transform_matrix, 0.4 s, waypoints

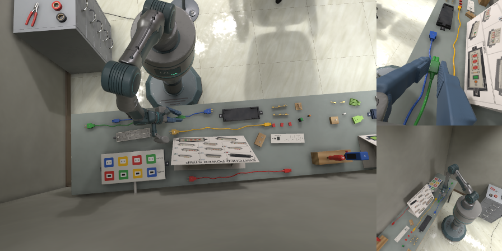R 433 36 81, 1 77 -64, 100 -2 -1, 20. Base. Camera 652 56 1307, -14 2 -99, 11 99 1
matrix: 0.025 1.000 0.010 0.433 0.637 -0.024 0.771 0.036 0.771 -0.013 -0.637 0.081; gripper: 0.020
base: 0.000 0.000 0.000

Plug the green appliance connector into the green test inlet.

matrix: -0.316 0.925 0.211 0.440 0.740 0.101 0.665 0.007 0.594 0.366 -0.716 0.185; gripper: 0.012
